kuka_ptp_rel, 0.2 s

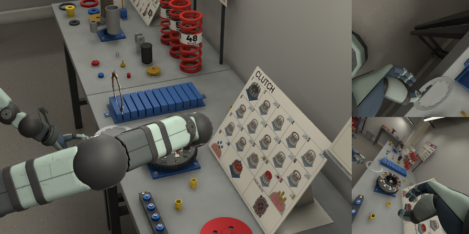R joints 118 25 50 81 9 -30 -64, 585 -27 253, -4 25 -97, 51 84 19, 30, tips 13 18 104, 20 60 105, 5 61 105, -8 34 56. L joints 154 98 -32 116 -17 28 75, 401 404 3, 99 1 -12, 12 -1 99, 22, tips 13 -22 105, 20 -56 105, 5 -57 105, -8 -34 56. Torso joints 698. Base. Camera 224 -992 1054, 27 78 -57, 94 -33 -1

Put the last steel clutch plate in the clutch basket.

R: PTP_REL {A1 0.04, A2 0.00, A3 0.00, A4 0.10, A5 0.01, A6 0.09, A7 0.02}
L: PTP_REL {A1 -0.27, A2 4.94, A3 7.20, A4 -2.29, A5 7.52, A6 -0.24, A7 -1.25}
